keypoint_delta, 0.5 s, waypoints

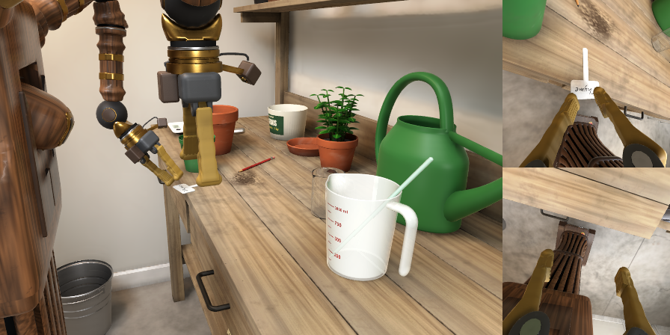R -72 171 529, 0 100 0, 33 0 -94, 100. L -202 354 983, 65 76 -2, 63 -56 -54, 26. Camera 388, 0 32 95, 100 1 0

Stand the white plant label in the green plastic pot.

R500500500500500500500500500 L449557487552404535571435492
